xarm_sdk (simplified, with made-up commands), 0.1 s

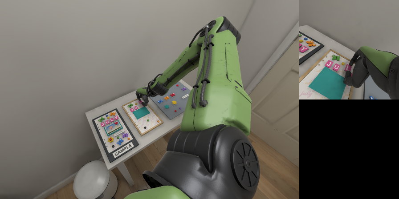R 451 -417 27, 6 13 -99, 96 -28 2, 10, tips 18 29 107, 18 63 108, 6 45 63, -10 43 56. Base. Head -51 48. Camera 100 -61 611, 42 -52 -75, -78 -63 0
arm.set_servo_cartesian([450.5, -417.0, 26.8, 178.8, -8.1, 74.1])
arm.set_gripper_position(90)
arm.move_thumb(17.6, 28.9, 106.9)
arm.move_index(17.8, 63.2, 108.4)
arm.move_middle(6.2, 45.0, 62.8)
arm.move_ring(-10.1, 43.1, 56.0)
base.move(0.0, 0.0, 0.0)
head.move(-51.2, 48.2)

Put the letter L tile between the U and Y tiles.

arm.set_servo_cartesian([450.4, -409.3, 27.3, 179.0, -7.5, 73.4])
arm.set_gripper_position(0)
arm.move_thumb(17.6, 36.8, 103.0)
arm.move_index(19.6, 53.2, 103.3)
arm.move_middle(6.2, 45.0, 62.7)
arm.move_ring(-10.1, 42.6, 56.4)
base.move(0.2, 0.0, 0.0)
head.move(-51.1, 48.2)
